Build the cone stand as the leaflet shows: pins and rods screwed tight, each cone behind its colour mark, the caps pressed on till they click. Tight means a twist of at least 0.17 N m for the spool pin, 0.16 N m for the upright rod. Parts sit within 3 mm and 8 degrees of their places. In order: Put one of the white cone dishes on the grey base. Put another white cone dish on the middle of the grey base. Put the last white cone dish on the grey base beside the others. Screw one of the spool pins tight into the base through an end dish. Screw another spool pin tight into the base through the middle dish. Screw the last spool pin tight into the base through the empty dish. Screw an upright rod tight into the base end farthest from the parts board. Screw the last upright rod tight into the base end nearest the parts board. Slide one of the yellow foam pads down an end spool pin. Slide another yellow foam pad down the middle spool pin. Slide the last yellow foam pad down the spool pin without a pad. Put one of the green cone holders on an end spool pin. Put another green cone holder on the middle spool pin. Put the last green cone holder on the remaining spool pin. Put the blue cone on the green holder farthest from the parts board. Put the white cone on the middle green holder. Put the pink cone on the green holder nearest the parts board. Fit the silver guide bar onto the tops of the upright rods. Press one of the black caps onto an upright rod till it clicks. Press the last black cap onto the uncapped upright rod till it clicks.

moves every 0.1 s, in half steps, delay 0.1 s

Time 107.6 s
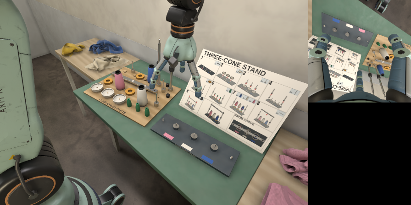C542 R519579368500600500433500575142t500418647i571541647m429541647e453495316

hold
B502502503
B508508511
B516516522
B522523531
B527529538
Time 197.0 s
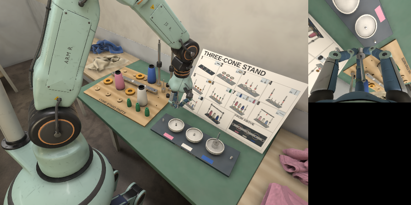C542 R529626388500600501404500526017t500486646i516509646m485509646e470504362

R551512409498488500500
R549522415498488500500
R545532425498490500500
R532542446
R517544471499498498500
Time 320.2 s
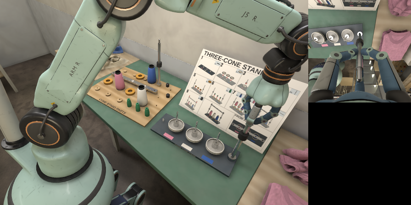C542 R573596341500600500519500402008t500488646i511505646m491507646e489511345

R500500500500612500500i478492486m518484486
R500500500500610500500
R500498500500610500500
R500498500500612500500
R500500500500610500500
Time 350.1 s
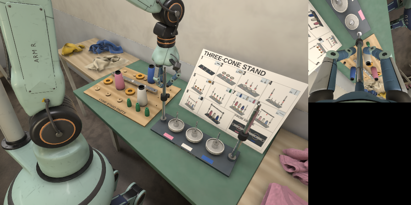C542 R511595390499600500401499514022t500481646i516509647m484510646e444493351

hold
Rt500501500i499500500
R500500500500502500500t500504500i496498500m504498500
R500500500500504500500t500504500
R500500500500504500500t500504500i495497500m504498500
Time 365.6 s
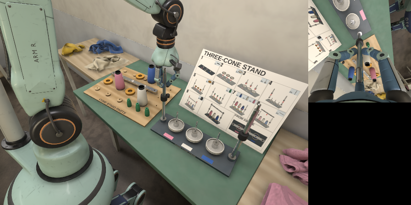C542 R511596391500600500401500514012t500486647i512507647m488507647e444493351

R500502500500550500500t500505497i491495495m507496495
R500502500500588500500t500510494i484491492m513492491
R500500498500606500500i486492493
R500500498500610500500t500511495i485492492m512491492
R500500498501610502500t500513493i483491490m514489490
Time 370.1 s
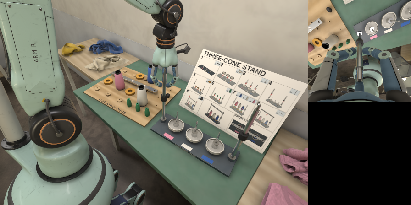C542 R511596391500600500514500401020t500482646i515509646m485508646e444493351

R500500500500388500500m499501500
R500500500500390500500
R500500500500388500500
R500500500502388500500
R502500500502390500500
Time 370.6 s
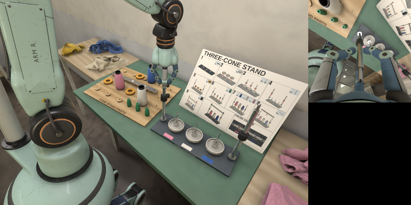C542 R511596391500600500593500463021t500481646i516509646m484509646e444493350

R502500500500388500500
R500500500500388500500
R500500500500390500500
R500500500500390498500
R500500500500388498500
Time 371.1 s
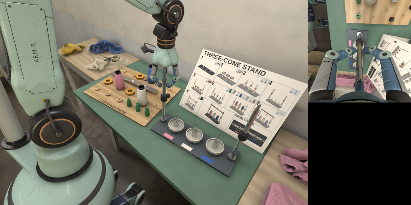C542 R511596391500600500585500553021t500481646i516509646m484509646e444493351

R498500500500388500500
R500500500500388500500
R500500500500388500500
R500500500500388500500
R500500500500390498500
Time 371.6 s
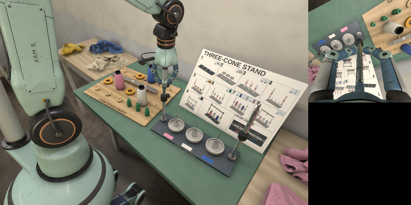C542 R511596391500600500497500600021t500481646i516509646m484509646e444493351

R500500500500388498500
R500500500498390500500
R500500500498388500500
R500500500500388500500
R498500500500396500500
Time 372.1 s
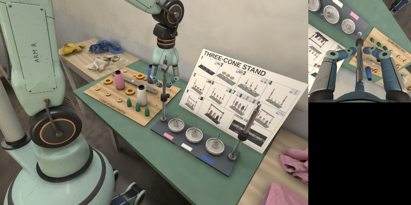C542 R511596391500600500412500547021t500481646i516509646m484509646e444493351

R498500500500436500500
R500500500
hold
R500500500500500500500
hold
Rt500504500i496498500m504498500
R500500500500502500500
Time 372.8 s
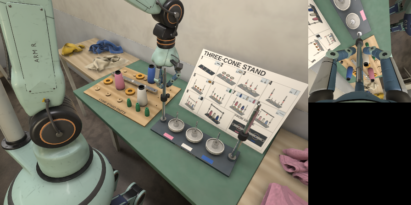C542 R511596391500600500400500510021t500481646i516509646m484509646e444493351

R500500500500504500500t500504500i496498500m504498500
R500500500500504500500t500504500i496498500m504498500
R500500500500504500500t500504500i496498500m504498500
R500500500500506500500t500499500i496498500m500499500
R500500500500512500500t500510495i486492492m514492492
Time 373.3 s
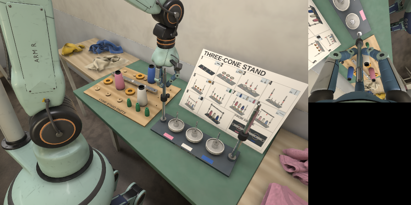C542 R511596391500600500401500513011t500486647i511507647m488507647e444493351

R500502500500546500500t500522487i474485479m527484479
R500502502500584498500t500526483i470483473m531482473
R500500502500604498500i470484474m529482474
R500500500500606500500t500527482i468483471m531480471
R502498500500608500500t500527481i466482469m532479470
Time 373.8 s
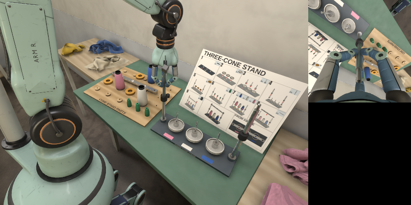C542 R510596391501600500421501562007t500488645i510504646m491507646e444493350

R502498500500606500500
R500498500500606500500i466483469
R502498500500606500500
R502498500500606500500
R500498500500606500500m531478470
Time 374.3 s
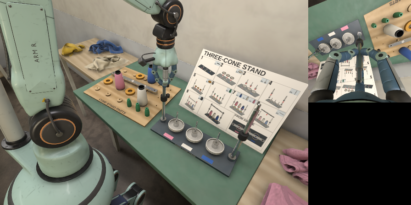C542 R511596391500600499520501598007t500488645i510505646m491507645e444493351

R500498500500606500500
R500498500500608500500
R500498500500608500500
R500498500500600500500
R500498500500562500500
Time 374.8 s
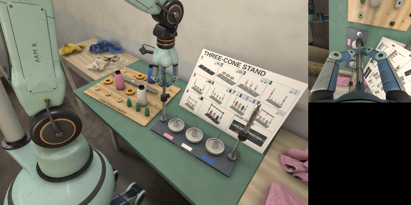C542 R511596391500600499589500545007t500488645i510505646m491507646e444493351

hold
Rm531477470
R500498500500500500500
hold
R500498500500502500500
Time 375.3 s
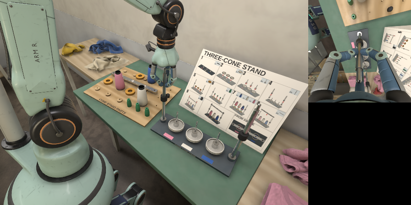C542 R511596391500600499598500520007t500488645i510505646m491507646e444493351

R500498500500512500500
R500498500500522500500
R500498500500526500500
R500498500500528500500
R500498500500528500500
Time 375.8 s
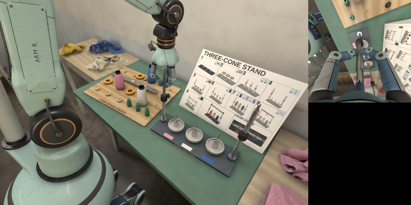C542 R511596391500600499600500506007t500488645i510505646m491507646e445493351

R500498500500528500500i466484468m531476469
R498498500500528500500
R498498500502528500500
R500498500502526500500
R500498500500528500500
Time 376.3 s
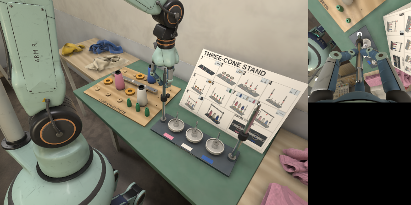C542 R511597391500600500598500480007t500488645i509505645m490507646e444493351

R498498500500528500500
R498498500500528500500
R500498500500528500500
R500498500500528500500
R498498500500528500500
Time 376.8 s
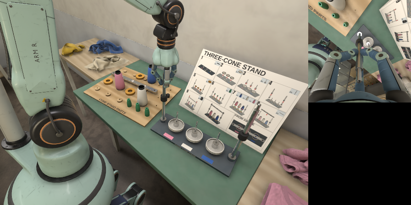C542 R511597391500600500588500453007t500488645i509505645m490507646e444493351

R498498500500528500500
R500498500500528500500
R500498500500528500500i465485469m530475470
R500498502500528500500
R500498502500526500500
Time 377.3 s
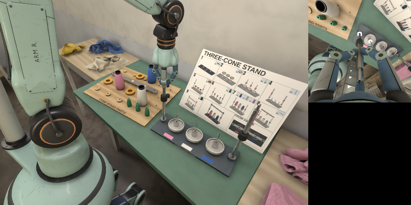C542 R511597391500600500573500432007t500488645i510504646m491507645e444493351

R500498500500520500500m529473469
R500498500500514500500
R500498502500512500500
R500498502500510500500i463487469m528472470
R500498502500510500500
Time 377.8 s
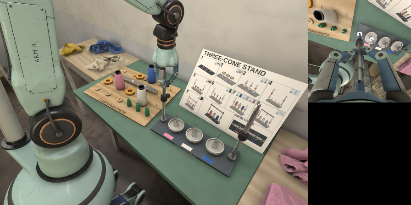C542 R511597391500600500562500422007t500488645i511503646m492508645e444493351

R500498502500510500500
R500498500502510500500i463488469m527471469
R500498500502510500500
R500498502500510500500
R500498502500510500500t501527482i462490469
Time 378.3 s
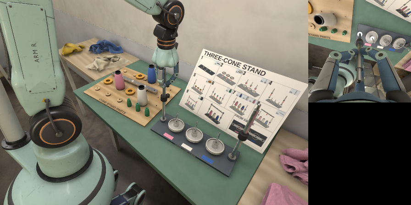C542 R511597391500600500556501417007t500488645i511503645m492508645e444493351

R500498500500510500500
R500498500500512500500t501527482m527470468
R500498502500518500500
R500498502500526500500
R500498502500528500500
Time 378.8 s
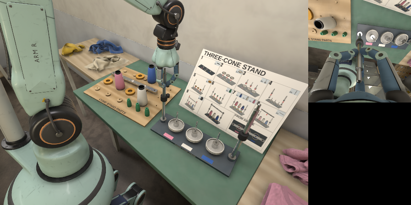C542 R511597391500600500546500411007t500488645i511503645m492508645e444493351

R500498502500526500500t501527481i462491469m526468468
R500498500500520500500
R500498500500514500500t501527481i462492469
R500498502500512500500t501527481i461493469
R500500500500496500500t501527481m524467468
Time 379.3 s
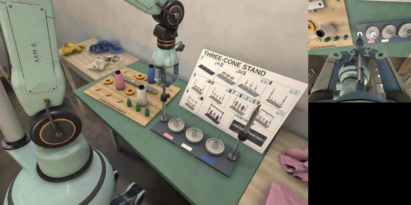C542 R511597391500600500527500404007t500488645i511502645m493509645e444493351

Rt502527481i461494469m524466468
Rt502527482
Rt502527481m524466468
Rt502527481
Rt501515492i477497487m517481485
Rt500501500i499500500m501500500
R500498500t500498500i501501500m498501500
Rt500496500i502502500m496501500
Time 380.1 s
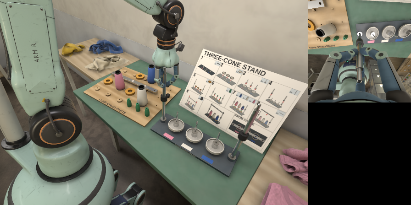C542 R511596391500600500530500405008t500488646i512503646m493510646e444493351

Rt500491500i508507500m490503500
Rt500489500i509509500m488502500
Rt500494501i506506501m491501501
hold
Ri500501500
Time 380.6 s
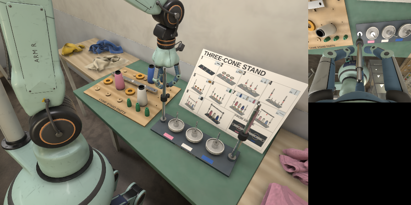C542 R511596391500600500530500405031t500477646i521511647m480512646e444493351

hold
R500486500
R500464500
R500436500
R500410500
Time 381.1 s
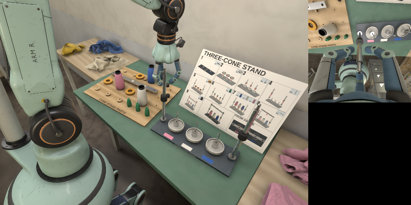C542 R511591391500600500530500405031t500477647i520511646m480512647e443493350

R515412487500488500500
R544438463500464500500
R569466447500446500500
R584486436500436500500
R586496432498434500500
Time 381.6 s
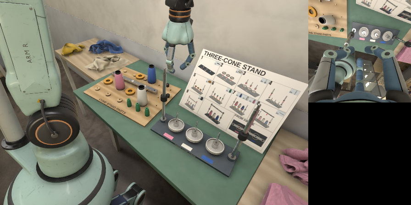C542 R524574380500600501561501421031t500477647i520511646m480512647e444493350

R587500431498432500500
R587500431499430498500
R589500431499430498500
R589500431499430498500
R589500431499432498500
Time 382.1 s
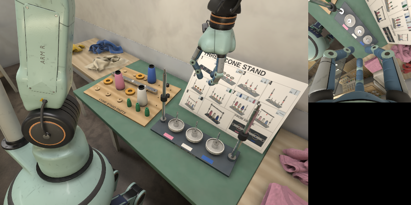C542 R545573363499600501595501468031t500477647i520511646m480512647e458496351

R586500432499432498500
R584500434499432498500
R584504436500434498500
R576512440500440498500
R554530456499456498500
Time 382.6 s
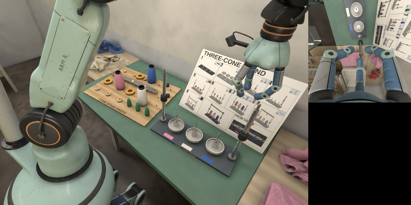C542 R570574343499600501594500534031t500477647i520511646m480512647e483507346

R528550478499478498500
R507562496
R500566502
R500566500
R500558500
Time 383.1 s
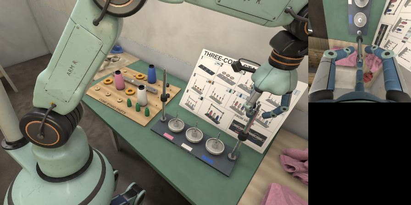C542 R573590340500600500590500543031t500477647i520511646m480512647e488510345

R500540500
R500518500
hold
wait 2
Rt500505500i496498500m504497500
hold
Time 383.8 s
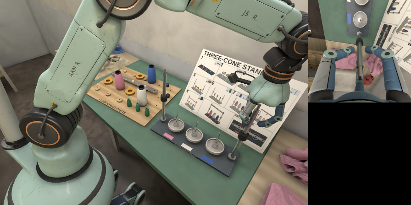C542 R573596340500600500590500543031t500477647i520511646m480512647e489511345

Rt500505500i496498500m504497500
Rt500505500i496498500m504497500
Rt500505500i496498500m504498500
Rt500505500i496498500m505498500
Rt500505500i496498500m505498500
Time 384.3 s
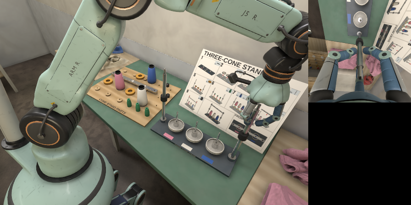C542 R573596340500600500590500543017t500485647i515509646m485508647e489511345

Rt500500499i496498500m505497500
Ri500499500m505497500
Rt500508497i492495496m508495496
Rt500521490i478488485m521488484
Rt500525486i473485479m526485478
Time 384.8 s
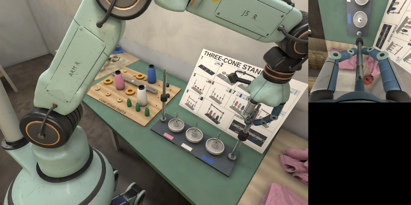C542 R574596340500600500590500543010t500486646i512507647m490506648e489511345

R500500502t500523486
Rt500522487i474484480
Rt500523486i473483479m526484478
Rt500526483i470482474m529482474
Rt500528481i467480471m532480470
R500500502500504500500t500529479i466479468m533480467
R500500502500512500500m533480468
R500498502500518500500
R500498502500520500500
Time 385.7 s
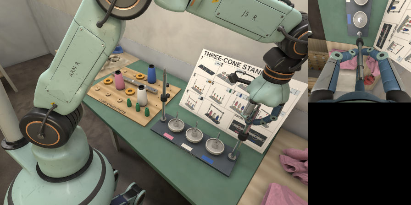C542 R573596340500600500592500539007t500489646i511507646m492506646e489511345

R500498502500522500500
R500498502500522500500
R501498502500522500500
R501498502500520500500t500529480i464482468m531477468
R500498502500520500500
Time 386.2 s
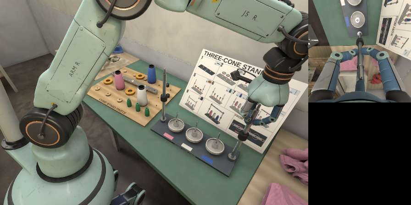C542 R573596340500600500598500519007t500489646i512505646m493508646e489511345

R500498502500522500500
R501498502500522500500
R501498502500520500500t501528480i463484468m530476468
R501498502500520500500t501528480m529476469
R501498504500522500500
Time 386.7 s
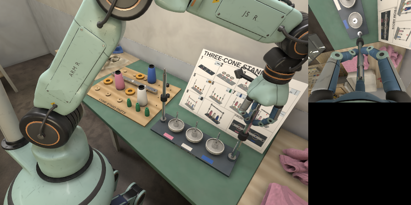C542 R573596340499600500600501501007t500489646i514503646m494508645e489511345

R501498504500522498500t501528480i461486468m528475469
R501498504500522498500
R501498504500522500500t501528481i460488468m526473470
R501498504500522500500t501528481i460489468
R501498504500518500500t501528481i459490468
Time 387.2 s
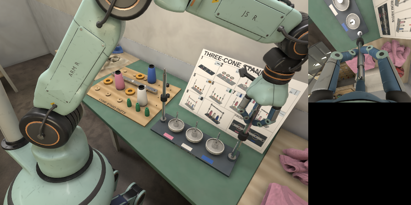C542 R573596340499600500598501482007t500490646i515502646m495509645e489511345

R501498504500512500500t502528481m524472471
R503498505500510498500t502528481i458491467m524471470
R503498505500508498500t502528481m524470470
R500500502500498500500t502528481i457492467m523470470
Rt502528481
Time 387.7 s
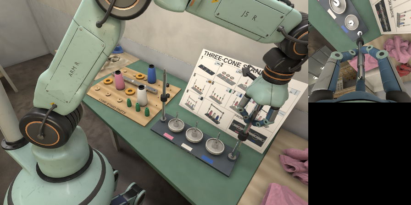C542 R573596340500600500596500474007t500490646i515502646m495509645e489511345

Rt502528481i457492467m523469470
Rt502528481i457493466
Rt503528481m522468470
Rt502522487i463491474m521475477
R500500500t501508496i487496494m508492494
R499498498t500499500i501500500m499500500
Rt500497500i502502500m497501500
R498496500t500495500i503503500m495502500
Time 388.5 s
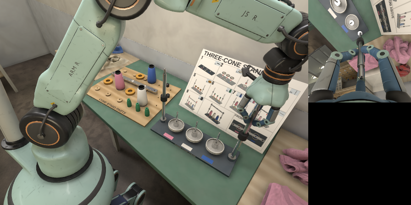C542 R573596340500600500597500476010t500489646i517503647m495510645e489511345

R498476500t500482500i511511500m481507501
R498452500t500472500i523519499m470512500
R492426506500496500500i517514500m475510501
R484410515500488500500t500487500i509508500m485506500
R468414531500476500500
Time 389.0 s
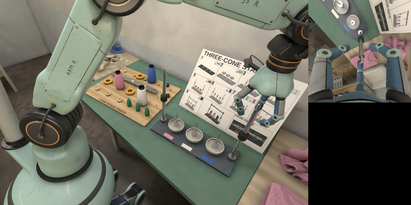C542 R572583341500600500597500478064t500460646i536520646m467520646e484508345

R451430548500464502500m498500500
R437452563500452502500
R429474571500446500500
R422490576500442500500
R422500574500444502500
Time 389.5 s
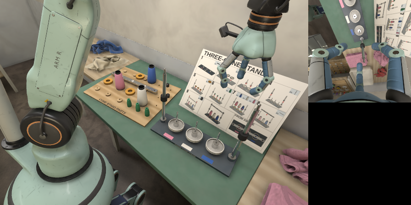C542 R556569356500600499598500518068t500458646i536521647m464521646e467499351

R424504576501442502500
R424506576501442502500
R424504574502442500500
R424504574502442500500
R424504574500444502500
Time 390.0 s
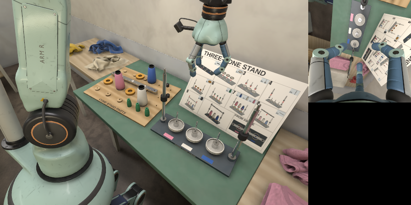C542 R535570377501600499574500567068t500458646i536521647m464521646e451495352

R424504574500444502500
R424504576501442502500
R424504576502442500500
R424506574502442500500
R424506574501444502500
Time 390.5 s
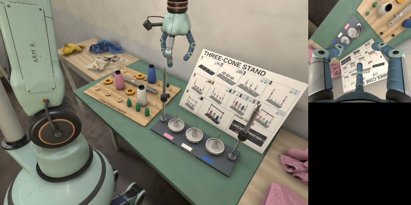C542 R515571397501600499529501596068t500458646i536521647m464521646e442493349

R424508576501444502500
R429512573501444502500
R429520573501444502500
R432528570502448500500
R434534566502450500500
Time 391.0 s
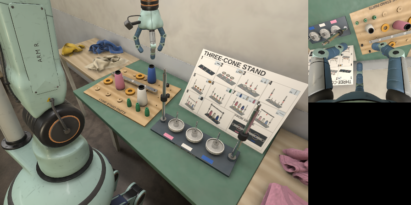C542 R494575417501600499476501597068t500458646i536521647m464521646e442493350

R437542565501452502500
R440552562501454502500
R445560559501458502500
R450568554502462500500
R456574547502466500500
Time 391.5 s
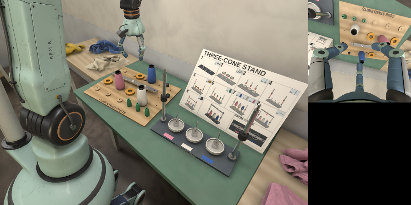C542 R478589434501600499437501578068t500458646i536521647m464521646e446496360

R464578539502472500500
R470582532502478500500
R475588527502480500500
R480588522500484500500
R486590517500488500500
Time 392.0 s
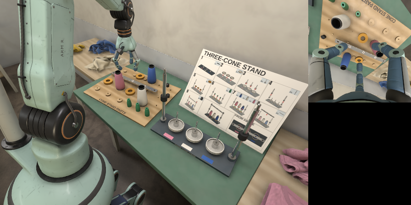C542 R469608442501600500421501562068t500458646i536521647m464521646e448500371

R489588512502492500500
R494588507502496500500
R497586505502496500500
R499574504
R500558500500500500500
